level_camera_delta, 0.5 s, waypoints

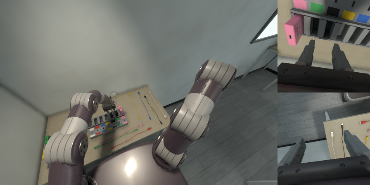R 340 647 389, 0 100 0, -92 0 -39, 94. L -246 776 477, -9 97 22, -91 1 -41, 44. Base. Camera 913, 0 75 66, 100 0 0

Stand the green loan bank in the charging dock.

R500500500500500500500 L324500405499496500500
